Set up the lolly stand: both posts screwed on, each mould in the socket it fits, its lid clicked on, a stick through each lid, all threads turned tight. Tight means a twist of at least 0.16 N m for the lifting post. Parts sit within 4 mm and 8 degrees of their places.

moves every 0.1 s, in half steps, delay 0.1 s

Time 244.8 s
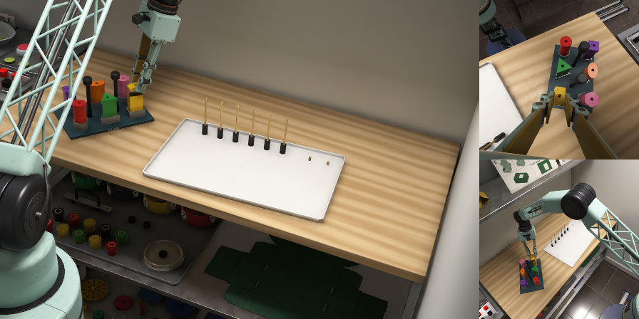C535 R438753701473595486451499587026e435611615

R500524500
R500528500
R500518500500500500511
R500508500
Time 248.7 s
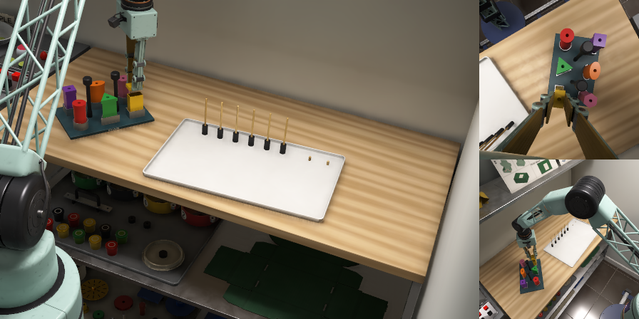C535 R434750699496600498451500587026e422596607

R500524500
R500520500
R500514500
R500510500
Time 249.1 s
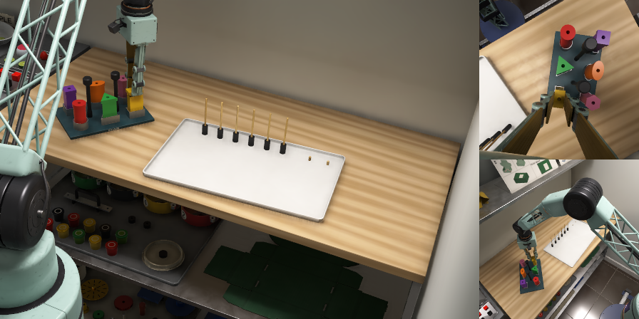C535 R434755699496600498451500587026e422598609

R500506500
R500502500
hold
hold
R500510500
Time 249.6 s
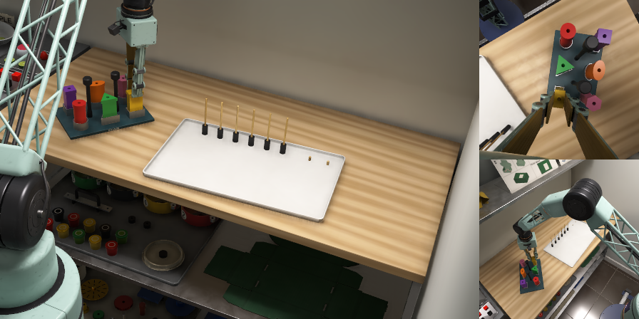C535 R434756699496600498451500587026e422599609

R500518500
R500524500
R500528500
hold
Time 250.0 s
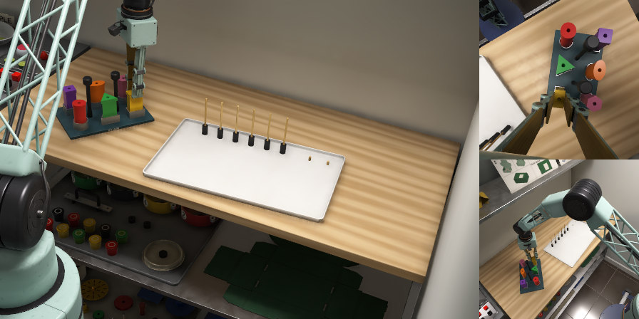C535 R434757699496600498451500587026e422600610

hold
R500516500
R500502500
R498488499
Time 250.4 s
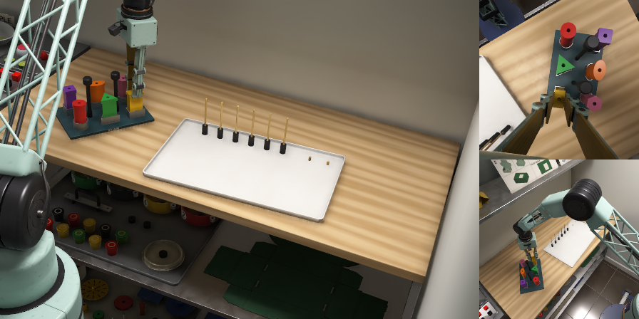C535 R434757699496600497451500587026e422599610

R498476499
R499470502
R499476502
R499486502
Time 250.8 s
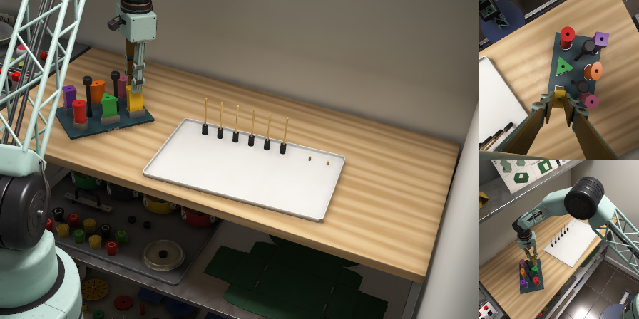C535 R434752699496600498451500587026e422597608

R500492500
R502496501
hold
hold
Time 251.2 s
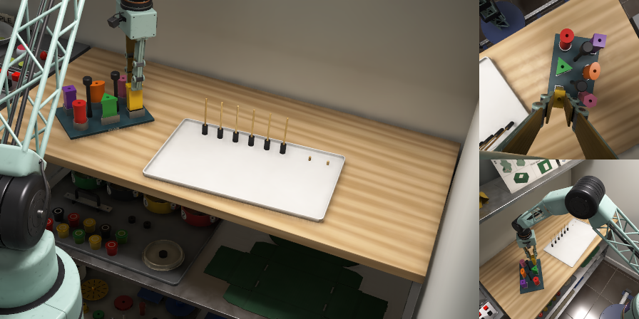C535 R434750699496600498451500587026e422596607

hold
R500510500
R500520500
R500526500
R500524500
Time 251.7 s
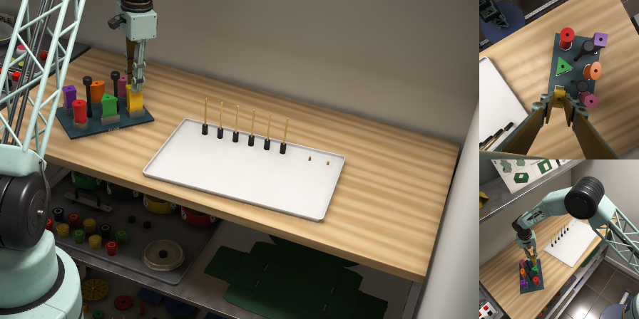C535 R434752699496600497451500587026e422597608

R500518500
R500512500
hold
hold
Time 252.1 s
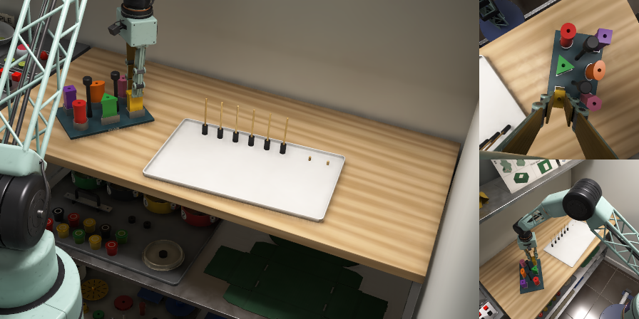C535 R434756699496600498451500587026e422599610

R500502500
hold
R500502500500500500510
hold
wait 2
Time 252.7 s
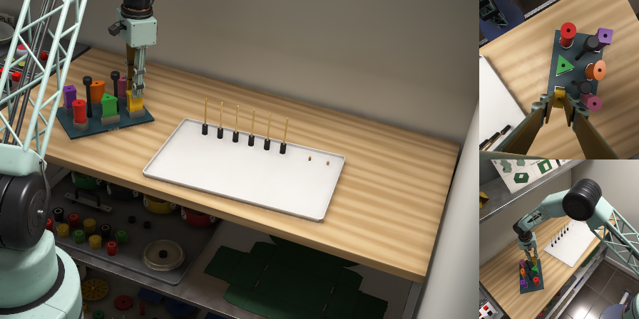C535 R434757699496600497451500587033e422599610

hold
hold
R501478498
R506454496500502500487
R519434487500510500500
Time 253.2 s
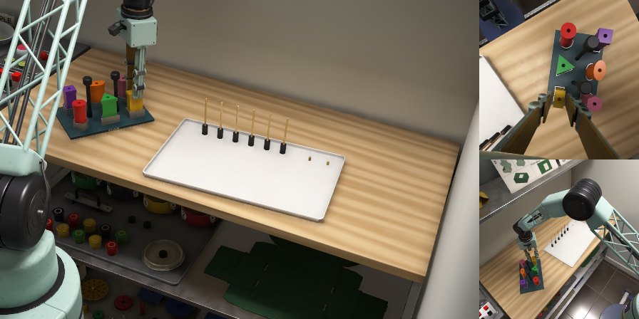C535 R434755699496600498451500587036e422598609

R533432480501522498500
R540440477503540499500
R541452477503556499500
R544462481503564499500
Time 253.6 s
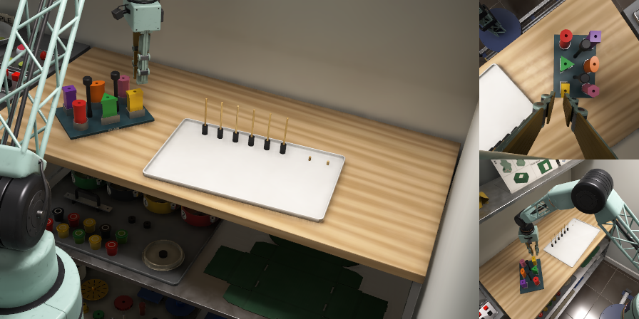C535 R440741695497600500467499594023e424589600

R544466481503564499500
R549468481503564499500
R551474482504564500500
R553476481504564502500
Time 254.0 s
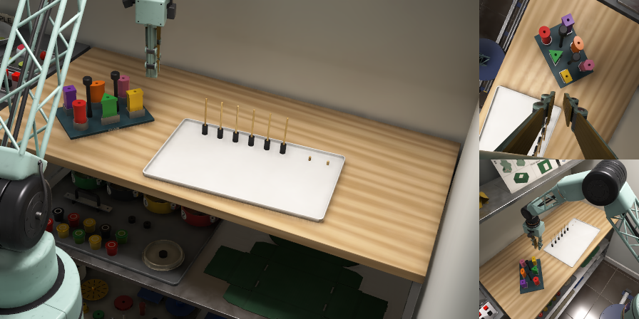C535 R450733691498600505516496599023e429583592

R555478482504564502500
R556484484505564503500
R557488482505564503500
R559492483505564503500
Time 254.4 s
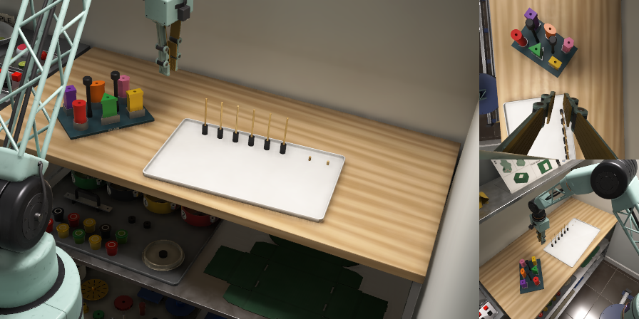C535 R462729687499600509561493579023e434578586

R558498485505564504500
R558500485506564505500
R559504488508564506500
R556514489508562506500
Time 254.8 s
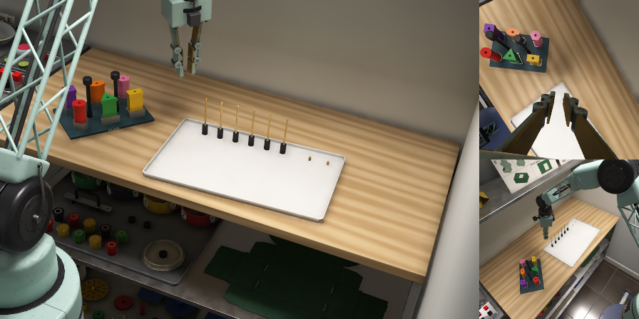C535 R475728684501599514591494540023e439577582

R552520489506558507500
R540524490506550505500
R528526493505540504500
R519530493504524502500
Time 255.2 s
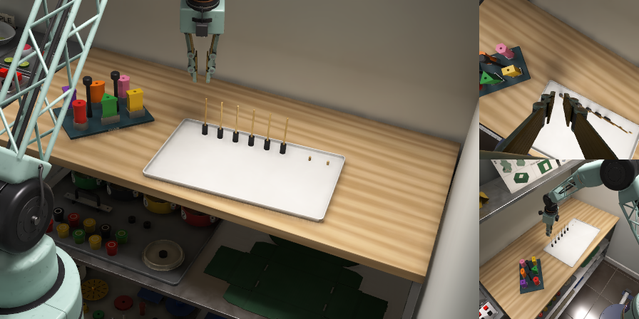C535 R486732682502598518600499497023e445577580

R519536498502510501500
R510532498500504500500
R503522499
R498510499
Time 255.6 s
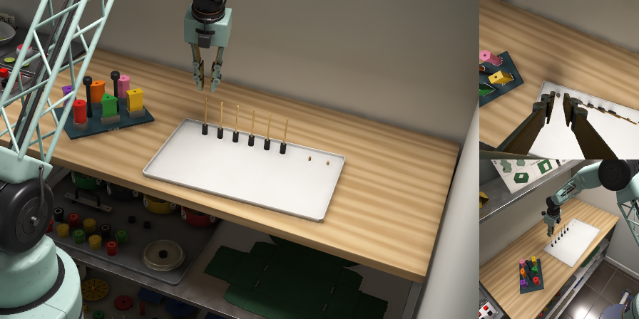C535 R490739681502598520599501485023e449580582

hold
R500500500
hold
R500504500
R500520500
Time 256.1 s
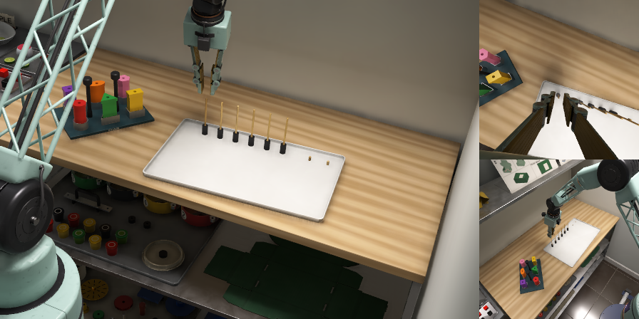C535 R490740681503598520599500485023e449581583

R500538500
R501550503
R500550500
R500536500
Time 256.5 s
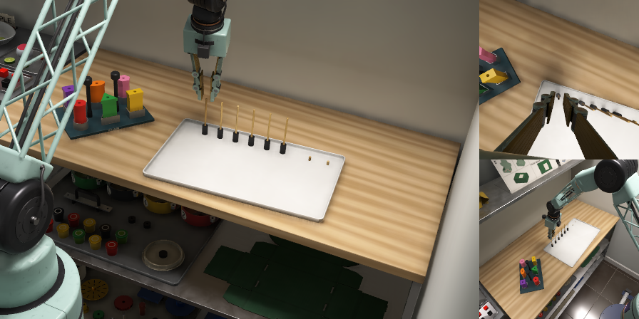C535 R490747681503598519599500485023e450584586

R498522499
hold
R500502500
hold
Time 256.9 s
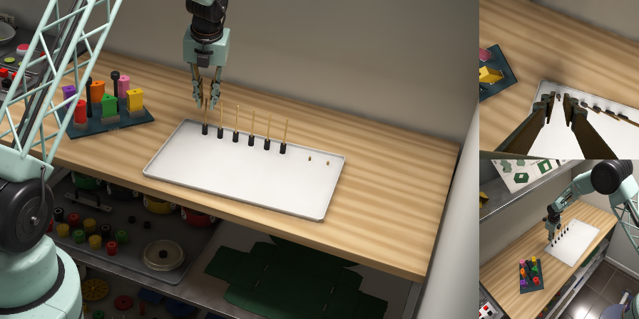C535 R490753681503598520599500485023e451587589

R500500500500500500476
hold
hold
hold
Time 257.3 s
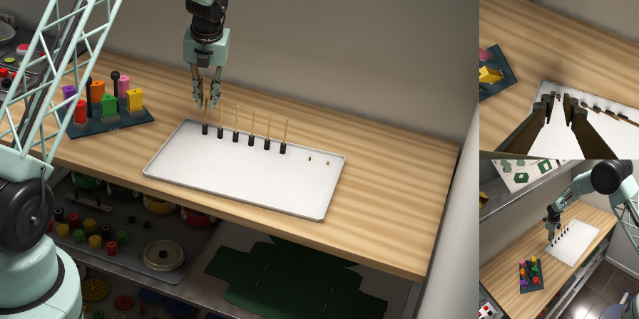C535 R490753681503598520599500485020e451587589

hold
hold
hold
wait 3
R500474500
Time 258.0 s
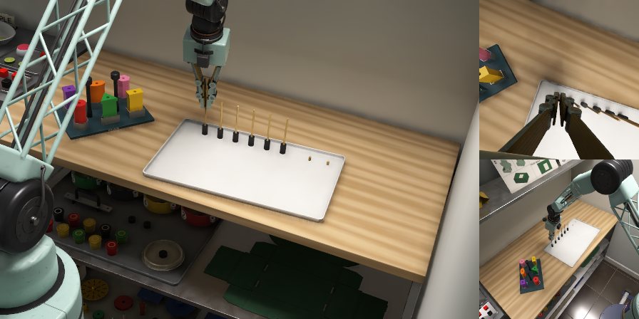C535 R490753681503598520599500485004e451587589

R500444500
R496414500
R488406503
R464408507
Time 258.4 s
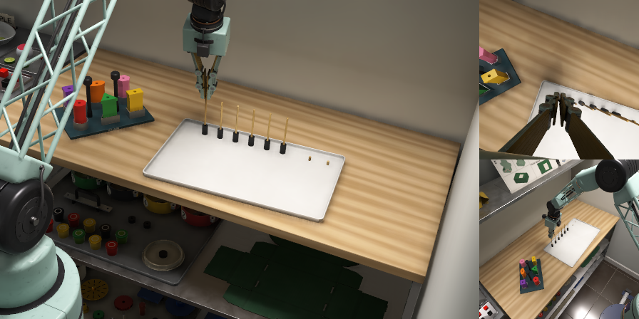C535 R490742681503598520599500485004e449581584

R439420513
R418442519
R404456521
R399466523
